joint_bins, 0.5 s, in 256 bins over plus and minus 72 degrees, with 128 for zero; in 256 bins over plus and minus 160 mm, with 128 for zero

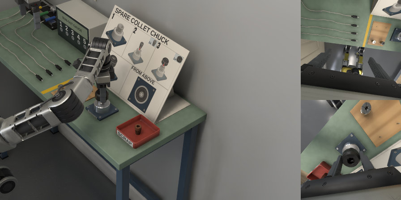R joints 127 33 -113 78 -60 96 64, 489 -198 77, 0 0 -100, 40 92 0, 49. L joints 160 14 -132 66 -25 109 -144, 382 128 266, 0 0 -100, 0 -100 0, 110. Torso joints 221. Base. Camera -258 -1436 1221, 48 61 -63, 81 -59 5

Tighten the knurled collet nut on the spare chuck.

137 124 112 128 139 121 230 91 128 128 128 128 128 128 128 255 128 128 128 128
